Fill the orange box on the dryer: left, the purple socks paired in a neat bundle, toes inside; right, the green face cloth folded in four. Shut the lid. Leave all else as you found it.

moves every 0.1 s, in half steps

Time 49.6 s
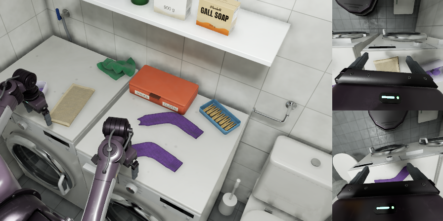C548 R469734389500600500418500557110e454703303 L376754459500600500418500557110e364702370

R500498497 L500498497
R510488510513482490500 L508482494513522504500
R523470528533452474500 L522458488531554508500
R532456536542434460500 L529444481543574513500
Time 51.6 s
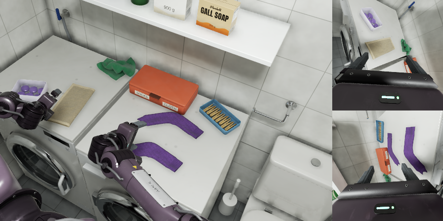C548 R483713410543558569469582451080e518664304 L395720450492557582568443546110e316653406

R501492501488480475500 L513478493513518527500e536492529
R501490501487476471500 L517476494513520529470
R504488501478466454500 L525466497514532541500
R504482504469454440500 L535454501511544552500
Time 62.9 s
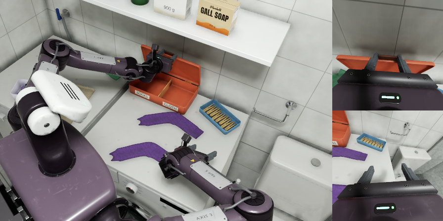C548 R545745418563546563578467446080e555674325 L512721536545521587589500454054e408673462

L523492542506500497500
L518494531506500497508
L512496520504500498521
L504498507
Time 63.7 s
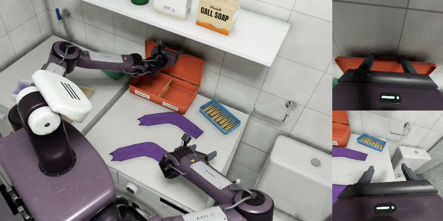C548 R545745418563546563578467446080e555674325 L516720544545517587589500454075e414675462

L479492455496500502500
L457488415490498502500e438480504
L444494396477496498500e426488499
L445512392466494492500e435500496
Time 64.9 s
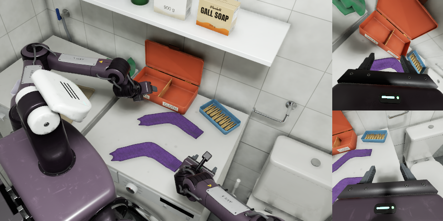C548 R545748403537560571580518443064e558662303 L486735481533572561592460498068e392676460

R482514430519512590500e483528350 L451540386447454486500e528470505
R468516461502522582500e486528422 L451540389447444486500e535462506
R456518499483528567500 L454540401450442488500e537462505
R447516532468534550500 L459540410456442491500
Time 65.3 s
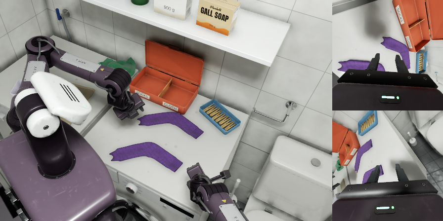C548 R538752397511575565547554430045e556666286 L476744458521588542578459548045e397669461

R440514548460538539500 L460538415459442494500
R436516555454544536500 L458540407460438495500e535448498
R432514557450550532500 L458536399460434498500e537434496
R429514557447554527500 L457536395462430502500e540466496
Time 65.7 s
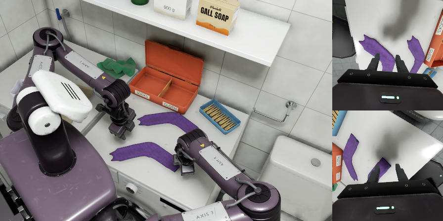C548 R524756410505595531507531405045e555661323 L468752438509597522544477587045e405661461

R426512557448556522500 L457538395463430506500e531500502
R444508538464538515500 L469526429475452506500e517510502
R476502513485516505500 L488510469489480503500
hold
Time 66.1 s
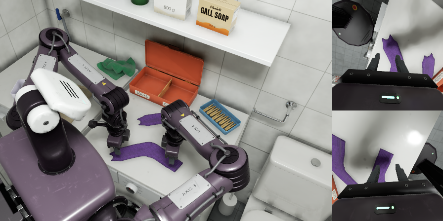C548 R515757417502600508482508402045e543663347 L463757426501600509517491598045e409661461

hold
hold
hold
R499500501
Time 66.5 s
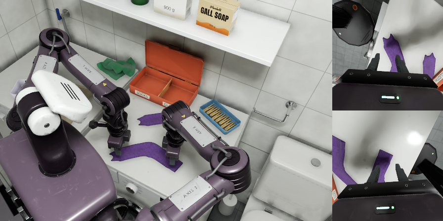C548 R515757416502600509482509402045e543663347 L463757425501600509517491598045e409661461

L499500501
hold
R500498497
hold
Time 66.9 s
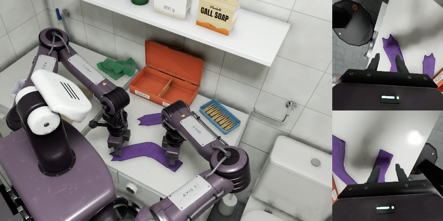C548 R515757417502600509482509402045e543663347 L463757426501600508517491598045e409661461

hold
R497536497 L496536499
R496572499 L493570499
R494580500500498500500 L492578500
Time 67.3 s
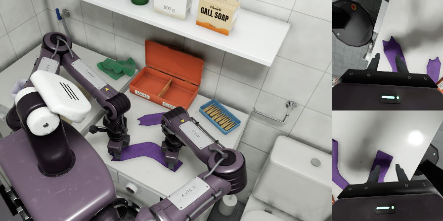C548 R515767417502600508483509402045e542667349 L462767426501600508517492598045e410666462

R497568500 L494568500
R497556497 L496556496e516526501
R498542496 L498542496501498499500e516518501
R498522496e494510506 L500522497
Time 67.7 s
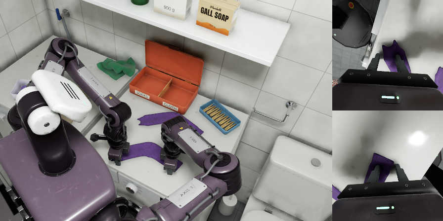C548 R514778417502600509483509402045e541675351 L462778426501600509517491598045e413672462

hold
R500508497500500500460 L500508497500500500460
R498508496500500500460 L500508497500500500460
R498508496501500501460 L500508497501500501460
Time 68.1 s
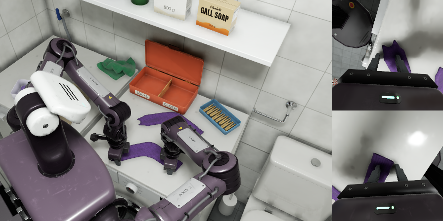C548 R514778416502600507484507402036e540674352 L462778426501600508517492598045e412672462

R500508497503500500460
R503506506504502498490 L500508500501500499460
R503506506500500500493 L503506511503498497490
R499506501500500500495 L500506511503498500493
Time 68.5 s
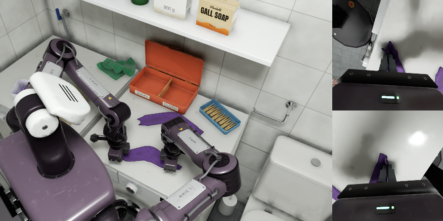C548 R514778417501600509483509402003e541675351 L462778426502600508517492598003e412672462

R499506499 L497506500501500501495
hold
hold
hold
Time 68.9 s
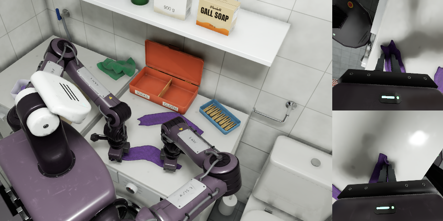C548 R514778417502600509483509402003e541674351 L462778427502600509517491598017e412672462

hold
hold
hold
hold
hold
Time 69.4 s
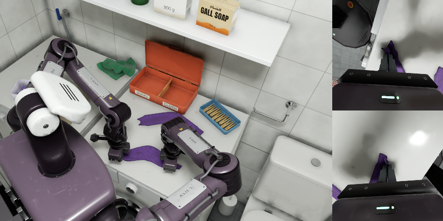C548 R514778417502600510483510402003e541674351 L462778426502600509517490598003e413672462

R512484517504504498500 L510484524499504501500
R523462539508508497500 L525462552499508501500
R528448552513508495500 L534450566500508500500
R524446550513508495500 L531446566500508500500
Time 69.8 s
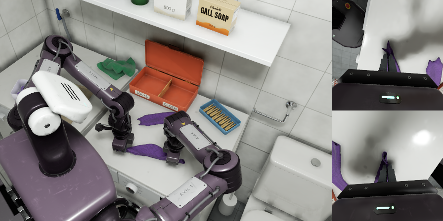C548 R518772425504599515479515403003e540672352 L466772436502600509521491597003e408668462

R525446549514508497500 L528446563500508500500e489468497
R526448548515508495500 L531448563500508500500
R528456549515508495500 L534456566500508500500
R529464553515510495500 L534464569500510500500
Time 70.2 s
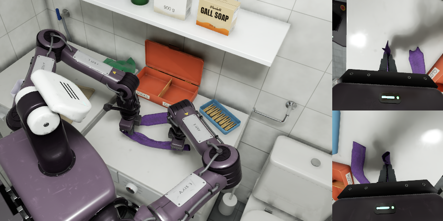C548 R524761436508597525474526407003e539668353 L473761451502600508527492596003e406663462

R531470557517510497500 L535470573501510499500
R531474557517510497500 L537474574503510500500
R531476557517510497500e482500519 L538476576501510501500e535488498
R529478556517508497500 L537478574500510500500e540488496
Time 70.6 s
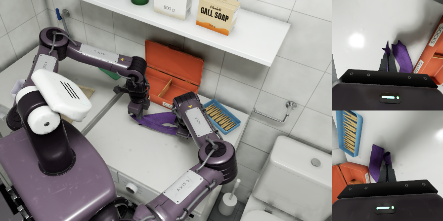C548 R531756450512593535468537413003e537667356 L481755468503600508535492593003e410660461

R531476557518508498500 L537478574501510499500e541488495
R529478556518510498500 L536478576501510499500
R531478557517510497500 L537476577503510500500
R531478557517508497500 L537478574501510501500
